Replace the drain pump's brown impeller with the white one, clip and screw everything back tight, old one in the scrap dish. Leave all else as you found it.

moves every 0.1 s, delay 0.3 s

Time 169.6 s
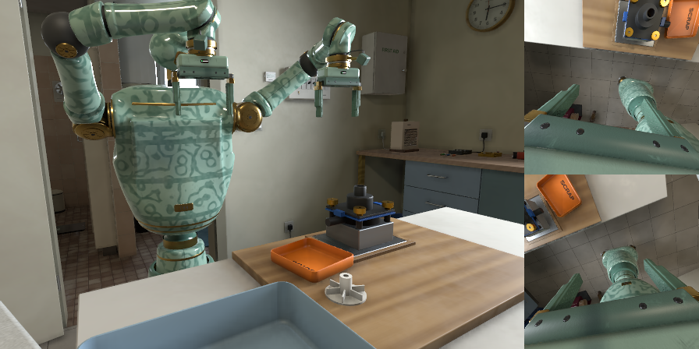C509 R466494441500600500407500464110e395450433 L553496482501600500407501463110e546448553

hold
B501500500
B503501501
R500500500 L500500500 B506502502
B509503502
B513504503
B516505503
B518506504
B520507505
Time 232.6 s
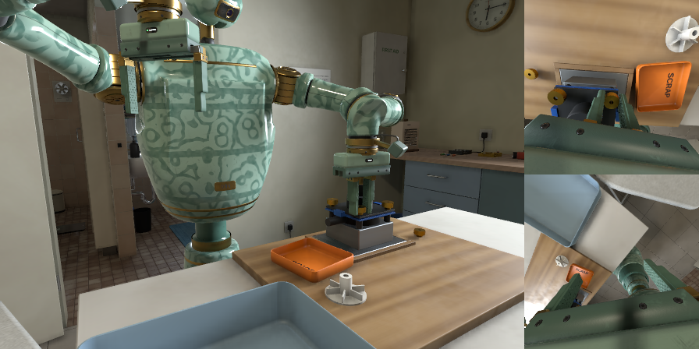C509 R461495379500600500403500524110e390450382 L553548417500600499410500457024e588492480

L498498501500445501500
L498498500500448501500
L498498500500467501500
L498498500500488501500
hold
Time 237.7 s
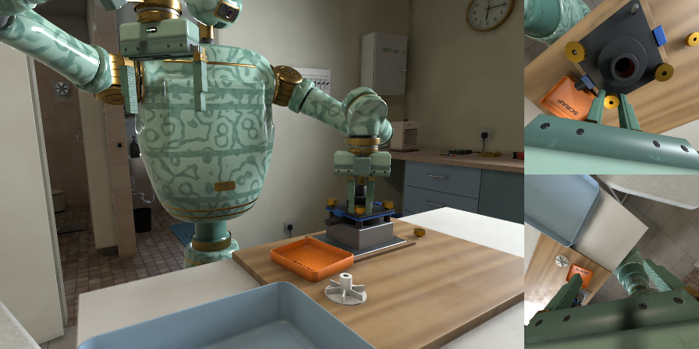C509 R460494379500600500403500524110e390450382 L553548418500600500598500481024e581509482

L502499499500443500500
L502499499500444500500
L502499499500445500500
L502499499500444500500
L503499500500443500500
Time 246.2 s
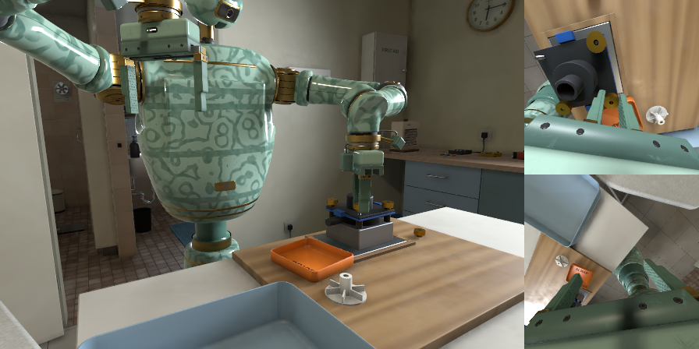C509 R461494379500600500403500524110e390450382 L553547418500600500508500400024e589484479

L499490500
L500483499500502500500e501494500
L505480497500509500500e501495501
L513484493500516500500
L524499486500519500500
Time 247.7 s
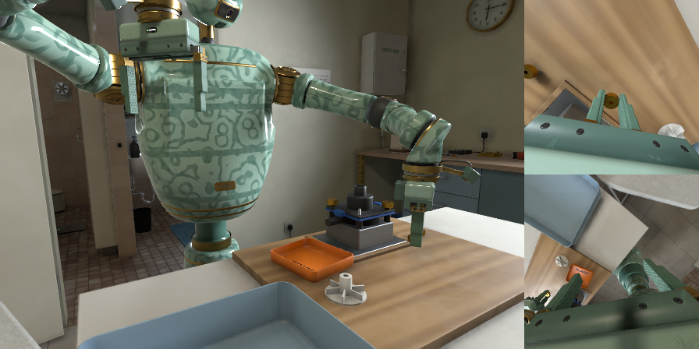C509 R461494379500600500403500524110e390450382 L579562403500600500450500414024e584496474

L499503501500504500500
hold
hold
hold
hold
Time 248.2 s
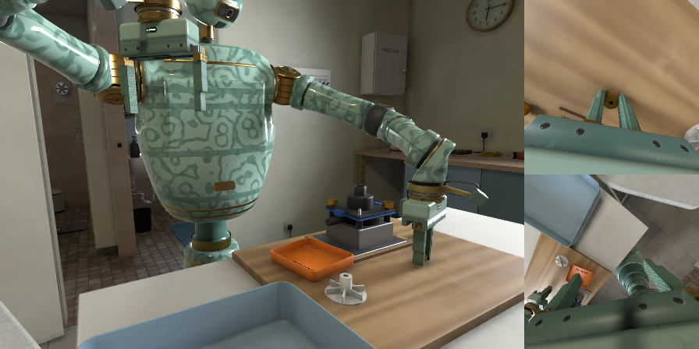C509 R460494379500600500403500524110e390450382 L581569402500600500429500429024e581500473

hold
L499502500500500500512
hold
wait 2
L500494500500504500500
L500485500500512500500
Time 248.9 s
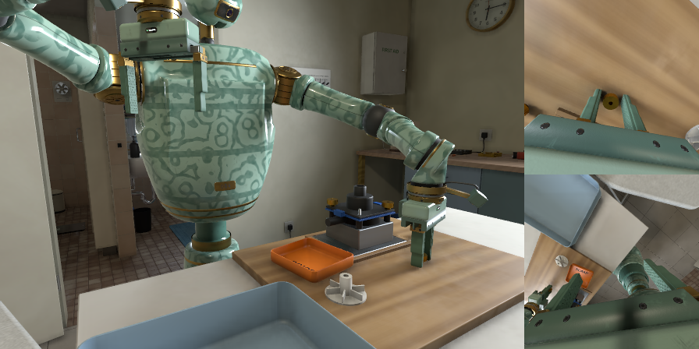C509 R460494379500600500403500524110e390450382 L581570402500600500429500429036e581500473

L498472502500518500500
L495458506500520500500
L489450511500520500500
L482450518500520500500
L475455524500520500500
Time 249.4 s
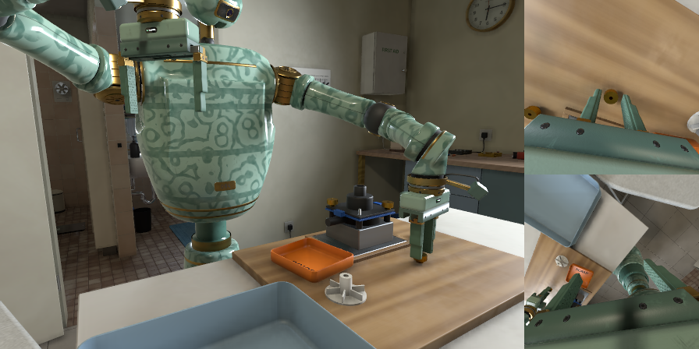C509 R461494379500600500403500524110e390450382 L580564403500600500419500441036e583498474

L470460529500520500500
L466465533501520500500
L464471535501520501500
L462479537501519501500
L460487539501519500500
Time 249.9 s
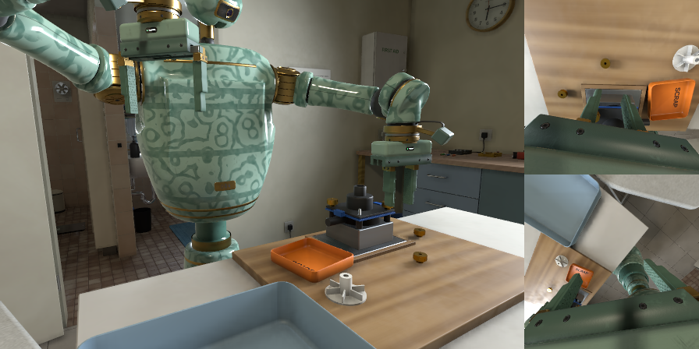C509 R461494379500600500403500524110e390450382 L569540413501600499403500474036e590487482

L461500537501520500500
L465515533500520501500
L475524524501520501500
L487523513501520500500
L495516504500527500500
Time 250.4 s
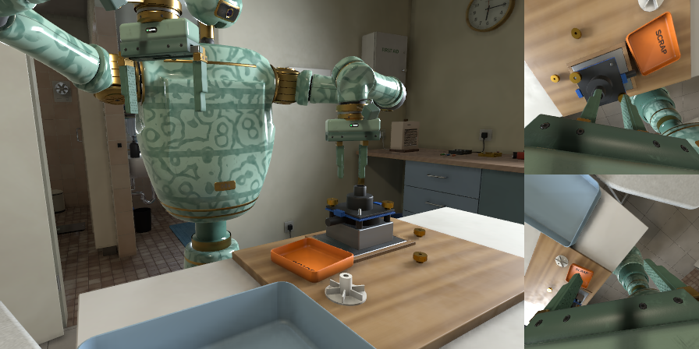C509 R460494379500600500403500524110e390450382 L549531431501600499401501510036e592482487

L498507501500540500500
L499502501500550500500e498512502
L500500501500553500500
L500500500500554499500
L500499500499553499500
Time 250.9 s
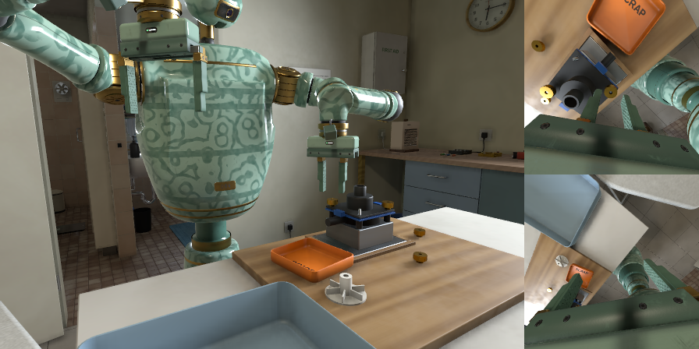C509 R461494379500600500403500524110e390450382 L542541437500600500418500557036e591490489

L500500501500553500500e497512502
L500500501500554500500
L500500500499554499500
L500499500499553499500
L499499501500554499500e495512501
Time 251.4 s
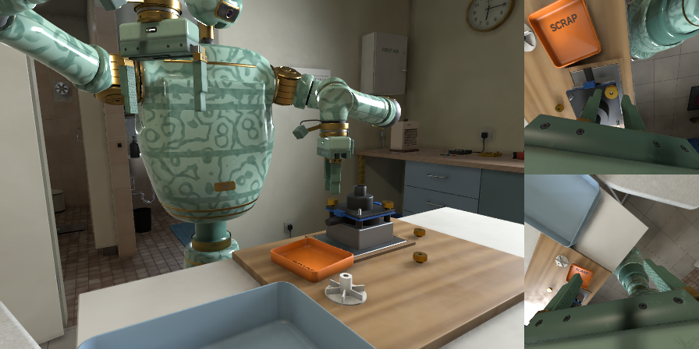C509 R460494379500600500403500524110e390450382 L542541437500600500501500600036e590495489

L500500501500553500500
L500500500499553500500
L500500500499554500500
L500500500499542499500
L500500501500520499500
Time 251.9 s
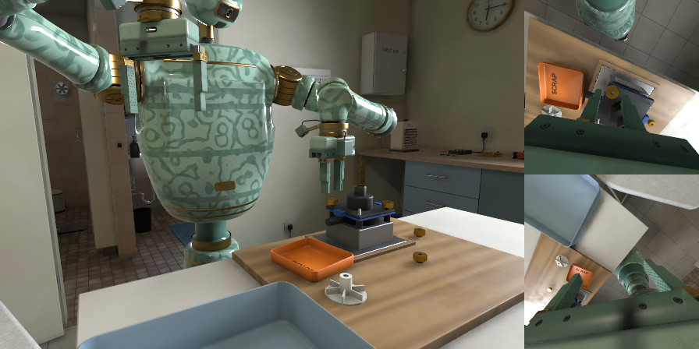C509 R460494379500600500403500524110e390450382 L542541437500600500584500555036e588501490

L500499501500505500500
hold
L500500500
hold
hold
